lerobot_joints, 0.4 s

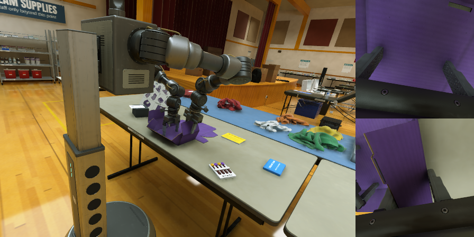R joints 83 25 -115 108 -54 -12 -15, 440 -135 894, -1 18 -98, 5 -98 -18, 44. L joints 69 1 -108 81 -69 -18 83, 437 25 815, 0 1 -100, 100 5 0, 106. Torso joints 845. Base. Camera -331 -813 1319, 66 67 -33, 74 -67 11
{"right_j1.pos": 83.4, "right_j2.pos": 25.0, "right_j3.pos": -115.5, "right_j4.pos": 107.8, "right_j5.pos": -54.1, "right_j6.pos": -11.6, "right_j7.pos": -14.5, "right_grip.pos": 40, "left_j1.pos": 69.1, "left_j2.pos": 1.4, "left_j3.pos": -108.0, "left_j4.pos": 81.2, "left_j5.pos": -68.9, "left_j6.pos": -17.7, "left_j7.pos": 82.6, "left_grip.pos": 97, "t1.pos": 844.7, "forward.pos": 0.0, "left.pos": 0.0, "turn_left.pos": 0.0}

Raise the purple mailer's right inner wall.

{"right_j1.pos": 85.8, "right_j2.pos": 20.0, "right_j3.pos": -116.8, "right_j4.pos": 107.0, "right_j5.pos": -59.4, "right_j6.pos": -11.2, "right_j7.pos": -8.7, "right_grip.pos": 40, "left_j1.pos": 68.1, "left_j2.pos": 0.7, "left_j3.pos": -108.7, "left_j4.pos": 79.2, "left_j5.pos": -67.7, "left_j6.pos": -18.0, "left_j7.pos": 81.3, "left_grip.pos": 97, "t1.pos": 843.9, "forward.pos": 0.0, "left.pos": 0.0, "turn_left.pos": 0.0}
